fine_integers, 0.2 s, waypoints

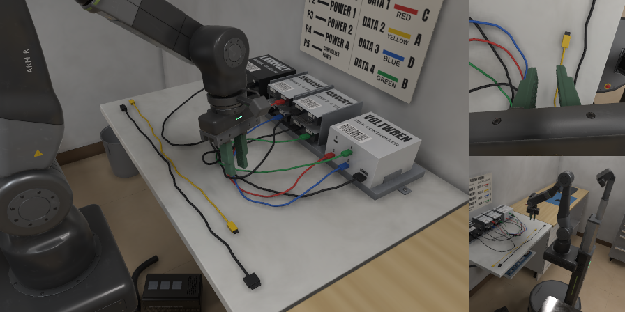R 413 -76 129, 5 -16 -99, -97 -25 0, 23. Base. Camera 114 -567 575, 41 69 -59, 86 -51 1
41337,-7614,12945,23985,-18590,2080,2273,0,0,0

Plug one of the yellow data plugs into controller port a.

39061,-10184,9959,22372,-20221,1956,2273,7,0,-3
